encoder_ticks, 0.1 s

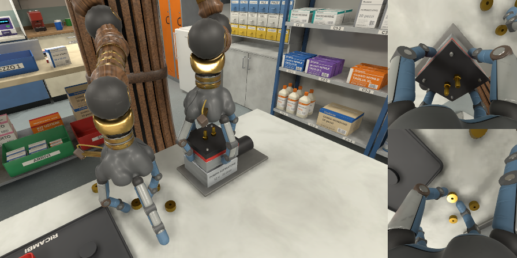R joints -72 32 76 74 -31 -83 -112, 606 17 18, 0 0 -100, -40 92 0, 35, tips 0 -27 178, 143 0 160, 0 27 179, -146 0 158. L joints -99 -18 82 105 18 -102 135, 533 230 92, 0 0 -100, 40 -92 0, 104, tips 0 62 178, 63 1 179, 0 -61 179, -60 0 178. Torso joints 601. Camera 1040 97 472, -84 15 -52, 21 98 -5
1234,2416,2918,2886,1692,1104,774,35,0,-27,178,143,0,160,0,27,179,-146,0,158,923,1840,2976,3244,2256,891,3585,104,0,62,178,63,1,179,0,-61,179,-60,0,178,601

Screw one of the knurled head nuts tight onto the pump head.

1234,2415,2919,2885,1692,1106,774,36,0,-28,179,146,0,157,0,28,179,-146,0,158,928,1840,2968,3238,2255,900,3586,89,0,45,174,35,0,171,3,-35,172,-37,0,172,601
